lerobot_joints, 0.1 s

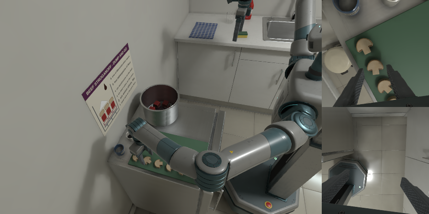R joints -15 131 39 109 -47 92 -140, 450 -354 343, 0 0 -100, 0 -100 0, 128. L joints 109 58 -117 79 -78 82 9, 643 519 53, 0 0 -100, -14 -99 0, 56. Torso joints 621. Base. Camera 283 869 939, 38 -57 -73, -88 -48 -9
{"right_j1.pos": -15.2, "right_j2.pos": 130.9, "right_j3.pos": 39.4, "right_j4.pos": 108.7, "right_j5.pos": -47.0, "right_j6.pos": 92.5, "right_j7.pos": -140.3, "right_grip.pos": 100, "left_j1.pos": 109.3, "left_j2.pos": 58.2, "left_j3.pos": -117.1, "left_j4.pos": 78.6, "left_j5.pos": -77.8, "left_j6.pos": 81.7, "left_j7.pos": 9.0, "left_grip.pos": 44, "t1.pos": 621.0, "forward.pos": 0.0, "left.pos": 0.0, "turn_left.pos": 0.0}

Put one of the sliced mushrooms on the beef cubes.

{"right_j1.pos": -15.2, "right_j2.pos": 130.9, "right_j3.pos": 39.4, "right_j4.pos": 108.7, "right_j5.pos": -47.0, "right_j6.pos": 92.5, "right_j7.pos": -140.3, "right_grip.pos": 100, "left_j1.pos": 106.7, "left_j2.pos": 58.2, "left_j3.pos": -117.2, "left_j4.pos": 78.6, "left_j5.pos": -78.5, "left_j6.pos": 79.2, "left_j7.pos": 8.8, "left_grip.pos": 44, "t1.pos": 621.0, "forward.pos": 0.1, "left.pos": -0.1, "turn_left.pos": 0.0}
